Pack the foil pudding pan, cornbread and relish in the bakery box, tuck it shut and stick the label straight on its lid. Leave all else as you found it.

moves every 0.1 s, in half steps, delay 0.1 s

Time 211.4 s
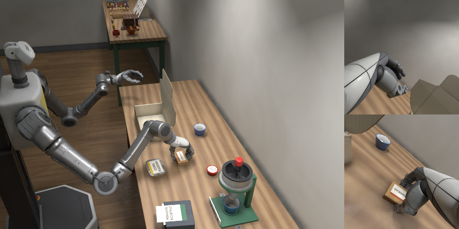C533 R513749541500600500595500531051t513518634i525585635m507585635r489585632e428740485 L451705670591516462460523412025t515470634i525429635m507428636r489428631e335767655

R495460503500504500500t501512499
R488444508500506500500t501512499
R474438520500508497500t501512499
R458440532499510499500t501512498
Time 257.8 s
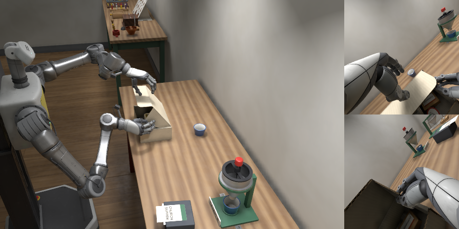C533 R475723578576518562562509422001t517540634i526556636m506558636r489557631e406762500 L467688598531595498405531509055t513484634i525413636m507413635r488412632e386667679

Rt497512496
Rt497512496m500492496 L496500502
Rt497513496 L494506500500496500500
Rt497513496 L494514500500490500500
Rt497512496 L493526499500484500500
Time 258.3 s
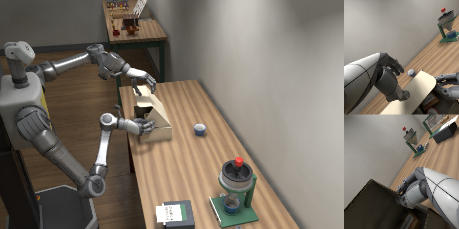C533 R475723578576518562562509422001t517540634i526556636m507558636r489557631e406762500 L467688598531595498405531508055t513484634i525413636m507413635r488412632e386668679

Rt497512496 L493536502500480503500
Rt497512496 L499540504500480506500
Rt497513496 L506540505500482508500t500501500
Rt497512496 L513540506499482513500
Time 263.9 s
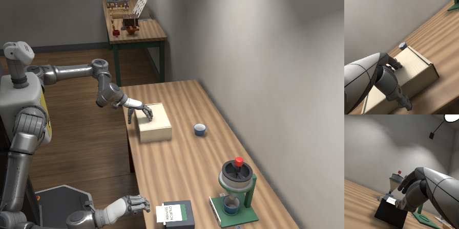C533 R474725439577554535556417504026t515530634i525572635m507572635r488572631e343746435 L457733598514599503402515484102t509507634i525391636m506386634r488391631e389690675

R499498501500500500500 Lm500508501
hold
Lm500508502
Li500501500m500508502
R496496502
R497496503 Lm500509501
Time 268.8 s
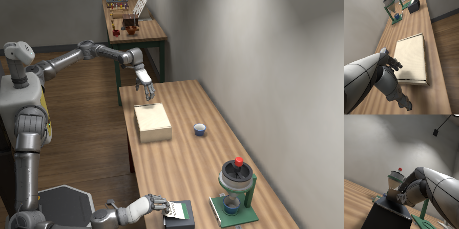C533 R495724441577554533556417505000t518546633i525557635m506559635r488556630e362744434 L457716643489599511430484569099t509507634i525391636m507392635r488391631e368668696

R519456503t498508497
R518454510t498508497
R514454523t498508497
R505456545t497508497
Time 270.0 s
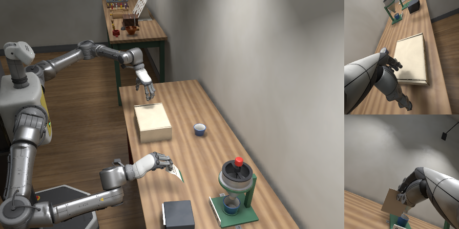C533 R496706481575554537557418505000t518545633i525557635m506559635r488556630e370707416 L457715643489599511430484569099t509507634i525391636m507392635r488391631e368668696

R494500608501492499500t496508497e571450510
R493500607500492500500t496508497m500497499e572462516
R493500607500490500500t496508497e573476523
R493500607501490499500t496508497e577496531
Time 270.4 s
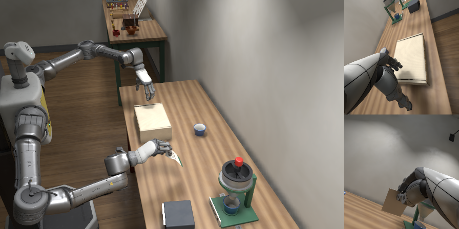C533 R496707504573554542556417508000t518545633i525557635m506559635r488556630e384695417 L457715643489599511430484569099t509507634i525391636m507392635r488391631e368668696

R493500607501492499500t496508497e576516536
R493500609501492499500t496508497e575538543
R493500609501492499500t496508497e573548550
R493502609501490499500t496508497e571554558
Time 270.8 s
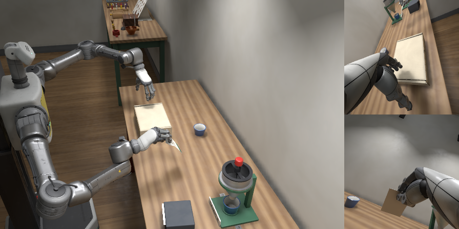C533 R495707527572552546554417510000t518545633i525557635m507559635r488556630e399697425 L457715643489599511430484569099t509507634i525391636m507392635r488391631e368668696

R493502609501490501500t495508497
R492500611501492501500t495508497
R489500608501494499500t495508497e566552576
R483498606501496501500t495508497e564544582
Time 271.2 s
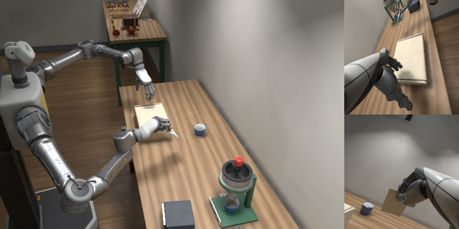C533 R494708551569552551554417512000t518545633i525557635m507559635r488556630e414708438 L457716643489599511430484569099t509507634i525391636m507392635r488391631e368667696

R476494605502500504500t495508497e563540586
R465492605500504506500t495508497e562542599
R457490601502508507500t495508497e557542610
R453490600500512508500t495508497e553538623
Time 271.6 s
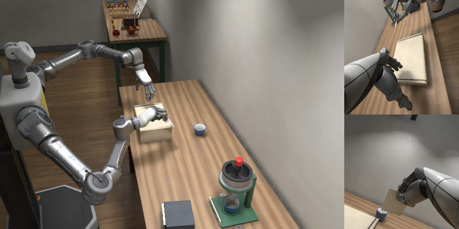C533 R489708573568553550557418511000t518545633i525557635m507559635r488556630e427718456 L457716643489599511430484569099t509507634i525391636m507392635r488391631e368668696

R453490600500512508500t495508497e547536636
R454490602500512508500t495508497e540532641
R456490600500512508500t495508497e530524643
R457490593500510508500t495508497e519516635
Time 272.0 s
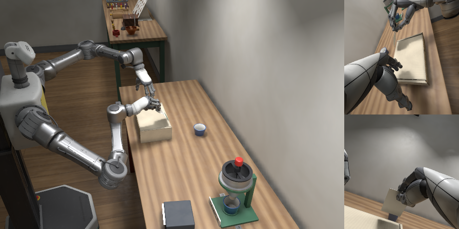C533 R479706594569557544562422504000t518545633i525557635m507559635r488556630e437725484 L457716644489599511430484570099t509507634i525391636m507392635r488391631e368668696

R462492581500510508500t495508497e509510621
R472494558t495508497
R482494535500504503500t495508497
R492496515t495508497i498492497
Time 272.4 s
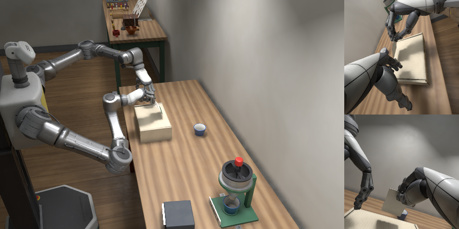C533 R473705610569561540566425501000t518545633i525557635m507559635r488556630e440728509 L457716644489599511430485570099t509507634i525391636m507392635r488391631e368667696

Rt495508497
Rt495508497
Rt495508497
Rt495508497
Rt495508497
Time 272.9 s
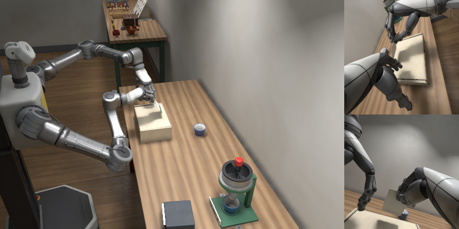C533 R472705611569561540566425500000t518545633i524557635m507559635r488556630e440728512 L457715644489599511430485570099t509507634i525391636m507392635r488391631e368667696

R498498496t495508497
R500500494t495508497
Rt495508497
Rt495509497
Rt495509497
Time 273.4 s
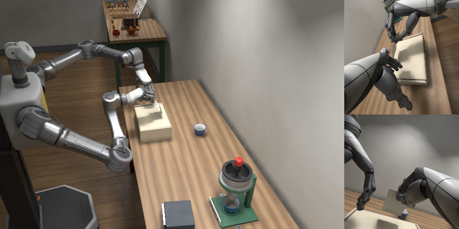C533 R472705610569561540566425500000t518545633i524557635m506559635r488556630e440728511 L457715644489599511430485570099t509507634i525391636m507392635r488391631e368668696

Rt495509497
R499502499500498500500t495509497 L500500497
R499512499497496500500t495509497i499492497 L504500493
R500524500496494502500t495509497 L512504487
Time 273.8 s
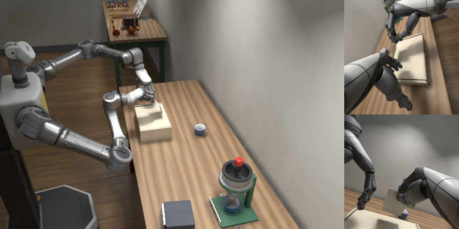C533 R472706610568561540566425501000t518545633i524557635m507559635r488556630e440728511 L458716644489599511430485570099t509507634i525391636m507392635r488391631e368668696

R500532500496494502500t495509497e496506483 L522506479
R494534497t495509497e493510483 L526508475
R484532494t495509497m500496499e489516488 L527508473
R474532493t495509496m500496498 L525508472
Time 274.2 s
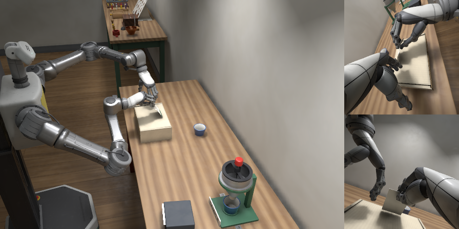C533 R472713610566563541567426505000t518545634i524557635m507559635r488556630e439730508 L462717639489599511430484570099t509507634i525391636m507392635r488391631e373669693

R470532492t495509496 L522510469501498499500
R470536492t495510496 L519512461
R471538493t495510497 L516514450e534504468
R476536494t495510497m500497499 L514516445
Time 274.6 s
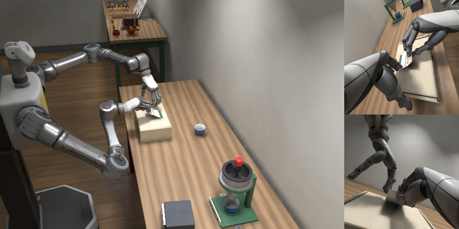C533 R466721609566563541567426505000t518545633i524556635m507558635r488556630e435735506 L468720632489599511429484569099t509507634i525391636m507392635r488391631e379670688

R483528495t495510497e491512492 L511516446
R489518498t495510497 L508518456
Rt495510496 L504518471
R497502500t495510496i499492497m499496498 L501520487
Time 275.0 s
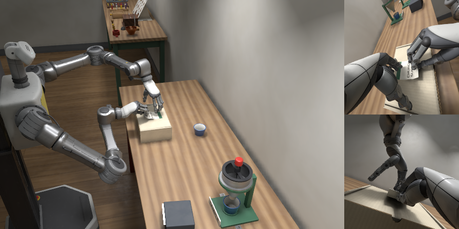C533 R463726608567562541567426505000t518545634i524556635m507559635r488556630e432739505 L470724622489599511429484569099t509507634i525391636m507392635r488391631e384671682

Rt495510496 L498520496
Rt495510496 L499520499
Rt495510496 L497514500
Rt495510496 L496510502m500499500
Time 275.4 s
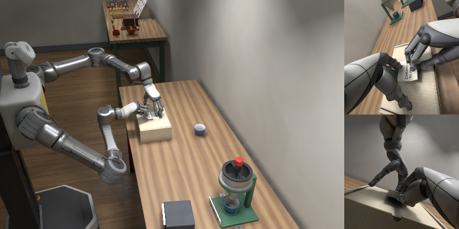C533 R463726608566563541567426505000t518545634i525556635m506559635r488556630e432739505 L471728621490599511429485569099t509507634i525391636m507392635r488391631e385674681

Rt496511496
Rt498505498i499496498m500498499
Rt500501500i500501500m500500501 L497508500
Rt500499500m500501500r500501500 Lm500498501
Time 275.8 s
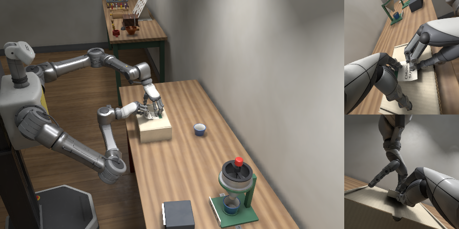C533 R463726608566563541567426505000t518544634i525556635m506559635r488556630e432739505 L471728621490599510429486569099t509507634i525391636m507392634r488391631e385674682

Ri500501500
Rt500499500i500501500m500502499r500502500
Rt500498500r500502500 Lm500497502
Rt499494500i500505500m500505500r500506500
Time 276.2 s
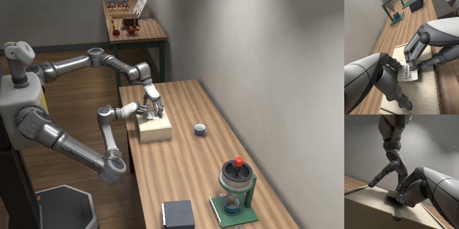C533 R463726608566563541567426505000t517543634i525558635m506560635r488557630e432739505 L471728621491599510429486569099t509507634i525391636m507392635r488391631e385675682

Rt498490500i500508500m500506500r500508501
Rt498490500r500508501
Rt499492500 Lm499496501
Rt499495500i500502500 Lm499496500
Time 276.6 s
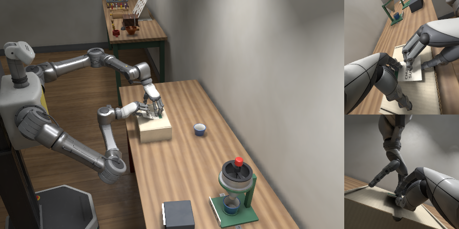C533 R463726608566563541567426505016t516534634i525565635m506566635r488566631e432739505 L471728621491599510429487569099t509507634i525391636m507393636r488391631e385675682

Lm499495500
hold
Rt500500501
Lm499495500
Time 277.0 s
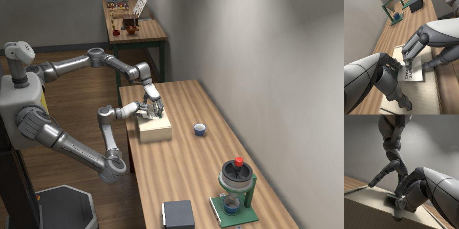C533 R463726608566563541567426505019t515531634i525566635m506567635r488567631e432739505 L471728621491599510429487569099t509507634i525391636m507392635r488391631e385675682

Rt500501500
Rt500502500 Lm499495500
R496500499
Rt500502500 Lm499494501
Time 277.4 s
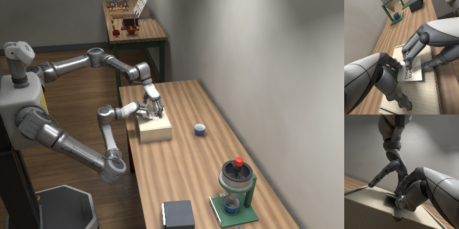C533 R463726608566563541567426505018t515532634i525566635m506567635r488567631e432739505 L470728621491599510429486569099t509507634i525391636m506392635r488391631e385675682

R493502499
R491502498t500501500
R491500498t500501500
R489498498
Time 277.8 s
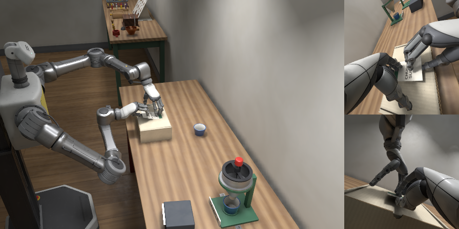C533 R462727608566563541567426505016t516534634i525566635m506567635r488567631e432740505 L471728621491599510429487569099t509507634i525391636m506392636r488391631e385675682

R487500496 Lm500493500
R486502495
R484502494
R484502494
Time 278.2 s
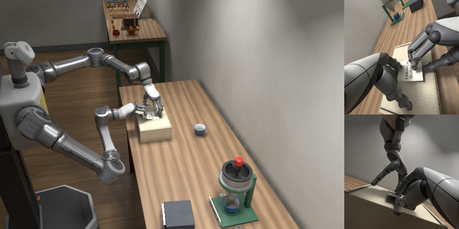C533 R459727607566562541567426505015t516535634i525566635m506567635r488567631e431741505 L470728621491599510429486569099t509507634i525391636m507392636r488391631e385675682

R487502496 Lm499493499
R491500498
hold
hold
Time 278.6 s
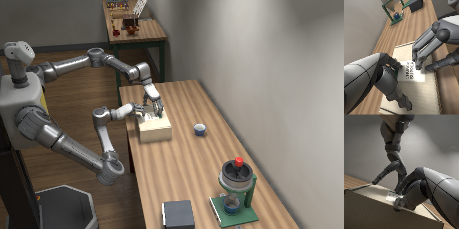C533 R457727607566563541567426505015t516535634i525566635m506567635r488567631e430742505 L470728621491599510429486569099t509507634i525391636m507392635r488391631e385675682

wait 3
R500500500
hold
hold
Lm499493501
hold
R499498499t500498500i500502501m500502501r500502500
R494496497t499494500i500506501m500505501r500506500
R490490491t499491499i500509500m500509500r500509500e504494496
R489484477t498490500i500510500m500510500r500511500e508490483 Lm500492500
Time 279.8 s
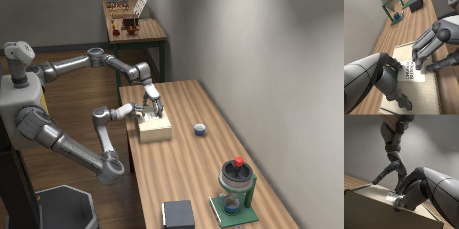C533 R456727607566563541567426505020t516533634i525569636m506569636r488569631e430742505 L470728621491599510429486569099t509507634i525391636m506392636r488391631e385675682

R494478459t498489500i500511500m500511500r500511500 L499508499
R507474442t498489500i500511500m500511500r500511500 L499502499
R520472430t498490500i500510500m500510500r500510500e506478427 L499494499
R526472424e507468415 L490486496m499494499
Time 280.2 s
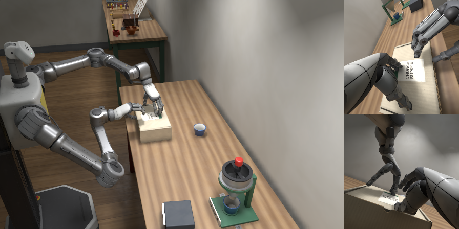C533 R455723599566563541567426505046t514520634i525582636m506582636r488583631e431740499 L470728621491599510429486569100t509507634i525391636m507390636r488391631e385674682

R527472422e502466411 L477482493m499500499
R526470424e496466408 L457486491m500505500
R526470424e491460408 L447498490m501506500
R524470425e488454409 L460510491m501505500
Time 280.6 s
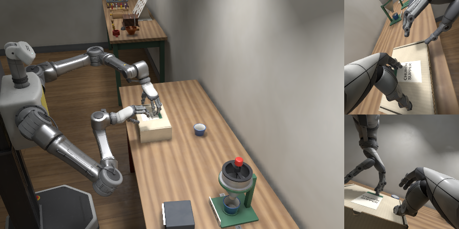C533 R462717582566563541567426505058t512514634i525588636m507588635r488589631e431733480 L466725620489599511429485569102t509507634i525391636m506386635r488391631e383672684

R523474429e484454413 L480518495
R520482445 L494518500
R514486464 L499512501
R505492483
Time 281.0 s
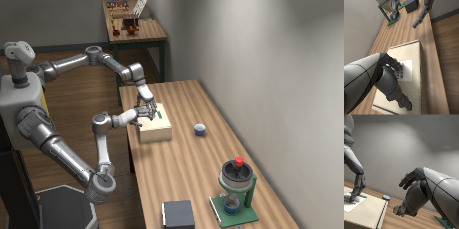C533 R467712568566563541567426505058t512514634i525588636m507588635r488589631e428724462 L461728618489599511429485569099t509507634i525391636m507391635r488391631e381674686

L496500502
L496490502m499499501
L490482499
L471480493
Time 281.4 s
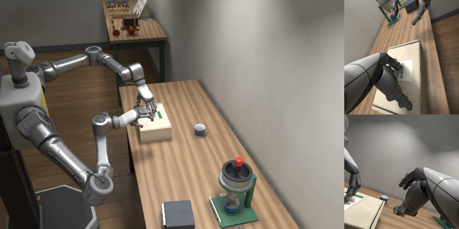C533 R468712566566563541567426505058t512514634i525588636m507588635r488589631e427723459 L461728619489599511429485569100t509507634i525391636m507391635r488391631e380674686

L453486490
L453498490
L463512494e486500512
L481520497e497508503
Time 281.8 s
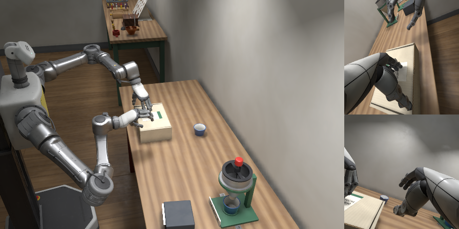C533 R468711566566563541567426505058t512514634i525588636m507588635r488589631e427723459 L453726617489599511429485569100t509507634i525391636m506391635r488391631e377672689

L493520499e499510501
L499512499e504510498
L497510500
R499498501
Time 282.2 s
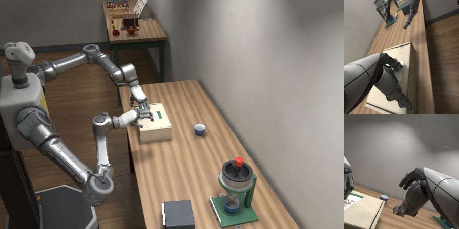C533 R468712566566563541567426505058t512514634i525588636m507588635r488589631e427723460 L451729616490599511429485569099t509507634i525391636m506392635r488391631e376673690

L496508502m501499500
hold
hold
Lm501499501
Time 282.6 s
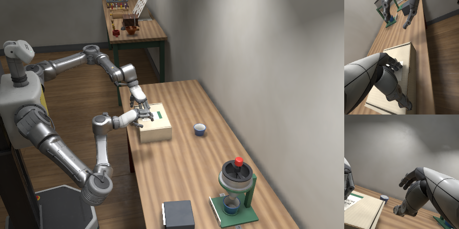C533 R468712566566563541567426505058t512514634i525588636m507588635r488589631e426722459 L452729616491599510429486569099t509507634i525391636m506392634r488391631e376673691

hold
hold
Lm501499502
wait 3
L497500500m501498501
L496490502
L496472504
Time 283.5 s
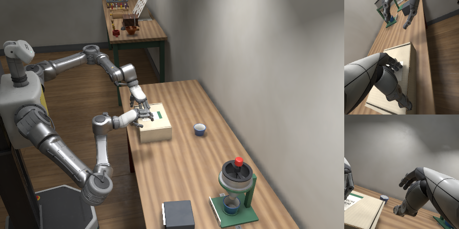C533 R468712566566563541567426505058t512514634i525588636m507588635r488589631e426722459 L451728616491599510429486569099t509507634i525391636m506392636r488391631e376673691

R496496502 L495452509m500500499
L489444528m500501499
L483446549m499501499
L476454572
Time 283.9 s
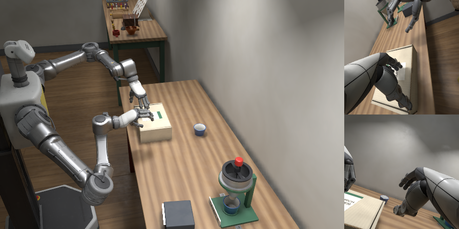C533 R468711566566563541567426505058t512514634i525588636m507588635r488589631e426722460 L450720619489599511429485569100t509507634i525391636m507391636r488391631e374668692

L469462588
L467464597
L468464595e441480533
L472466588e446480527
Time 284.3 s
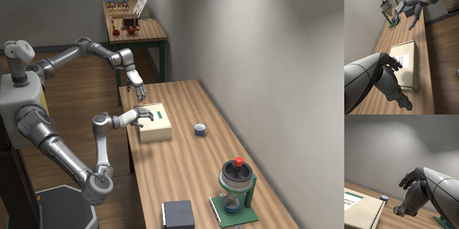C533 R468711566566563541567426505058t512514634i525588636m507588635r488589631e426722460 L445712636490599511429485569099t509507634i525391636m506391635r488391631e362664700

L476470578e454484521
L482480556
R499500499 L486488533
L492492515
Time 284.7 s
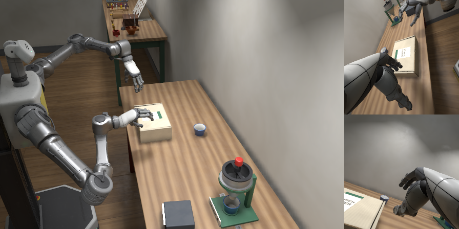C533 R467711566566563541567426505058t512514634i525588636m507588635r488589631e426722460 L440706653490599511429485569099t509507634i525391636m506391635r488391631e351660705

hold
hold
hold
hold
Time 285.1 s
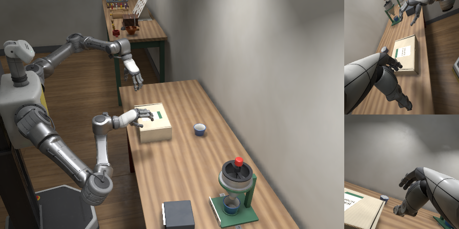C533 R468711566566563541567426505058t512514634i525588636m507588635r488589631e426722459 L439705655489599511429484569099t509507634i525391636m506391635r488391631e350660706

hold
hold
hold
hold
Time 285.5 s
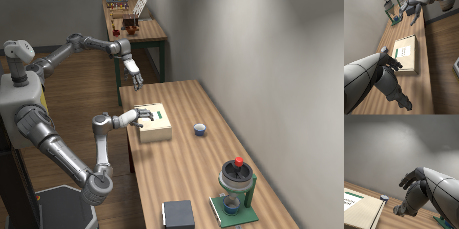C533 R468711566566563541567426505058t512514634i525588636m507588635r488589631e426722460 L439705655489599511429484569099t509507634i525391636m506391635r488391631e350660706

hold
hold
hold
hold
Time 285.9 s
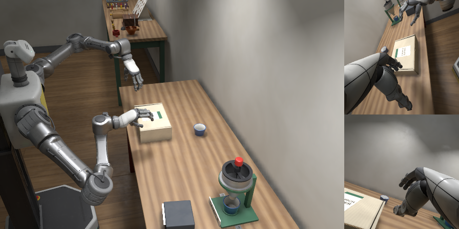C533 R468711566566563541567426505058t512514634i525588636m507588635r488589631e426722460 L439705654489599511429484569099t509507634i525391636m506391635r488391631e350660706

done
